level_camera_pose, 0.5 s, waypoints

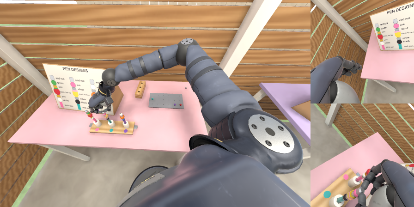R -274 462 304, 0 100 0, -97 0 -25, 1, tips 17 35 106, 18 57 108, 6 44 64, -10 41 57, -21 40 52. L -514 179 53, 0 100 0, 56 0 -83, 96, tips 15 12 123, 21 -106 124, 4 -106 125, -13 -107 122, -28 -104 102. Base. Head -34 52. Camera 620, 0 79 62, 100 0 0
R431615326500600500403500475001t500500500i500500500m500500500r500500500l500500500 L372545263500600500556500417096t500500500i500500500m500500500r500500500l500500500 B500500500 E500500

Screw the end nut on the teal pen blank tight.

R432616326501600500409501542000t502509496i501492496m500500499r499501499 L371545263
